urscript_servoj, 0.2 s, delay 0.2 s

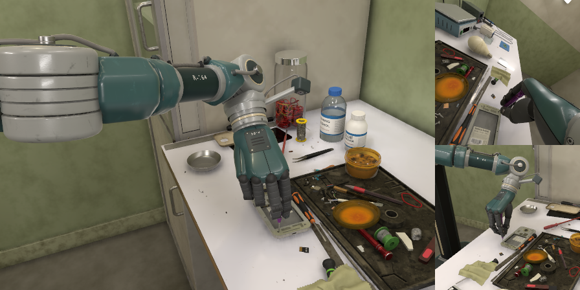R joints 91 37 -108 71 63 -103 139, 621 -334 56, 7 -14 -99, -22 -97 12, 0, tips 17 40 125, 24 54 126, 6 52 124, -10 42 58, -21 41 52. Torso joints 583. Camera 398 -757 447, 26 83 -49, 94 -33 -8
servoj([1.5934, 0.6435, -1.8883, 1.2469, 1.0991, -1.7982, 2.4222])
rq_move(255)
set_thumb([0.017, 0.040, 0.125])
set_index([0.024, 0.054, 0.126])
set_middle([0.006, 0.052, 0.124])
set_ring([-0.010, 0.042, 0.058])
set_little([-0.021, 0.041, 0.052])
set_torso([0.583])

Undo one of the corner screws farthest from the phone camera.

servoj([1.6046, 0.6500, -1.8837, 1.2597, 1.1022, -1.8130, 2.4197])
set_thumb([0.016, 0.044, 0.123])
set_index([0.023, 0.050, 0.125])
set_ring([-0.010, 0.041, 0.061])
set_little([-0.021, 0.041, 0.055])
